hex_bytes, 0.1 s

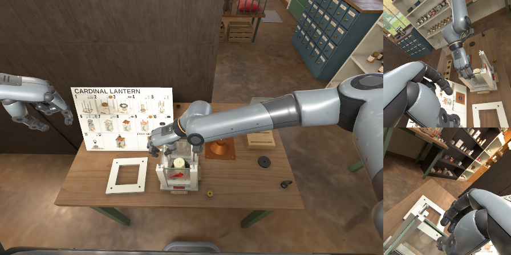R -108 564 315, -15 99 0, -99 -15 -4, 17, tips 17 29 123, 25 65 124, 6 62 124, -13 42 61. L -326 329 267, 0 100 0, -87 0 -49, 20, tips 17 -21 123, 26 -72 124, 6 -43 75, -13 -40 67. Base. Head 1 53. Camera 1600, 0 80 60, 100 0 0

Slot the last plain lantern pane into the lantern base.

8038067D5800800800D798008008008008008008008008008017FE814800800800800800800C98800800800800800800800800800800800800800800800800800
